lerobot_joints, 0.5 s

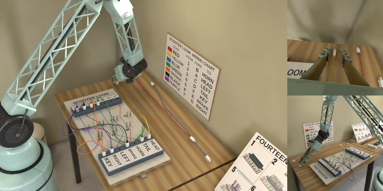R joints 26 41 122 89 45 -157, 767 -88 44, 48 56 -68, 76 -65 0, 27. Torso joints 17. Camera -565 -784 1029, 75 30 -59, 39 -92 4
{"j1.pos": 25.7, "j2.pos": 40.6, "j3.pos": 122.4, "j4.pos": 88.7, "j5.pos": 45.4, "j6.pos": -156.7, "grip.pos": 15, "t1.pos": 16.8}

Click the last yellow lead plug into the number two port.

{"j1.pos": 25.9, "j2.pos": 42.1, "j3.pos": 122.4, "j4.pos": 90.2, "j5.pos": 45.7, "j6.pos": -158.8, "grip.pos": 15, "t1.pos": 17.0}
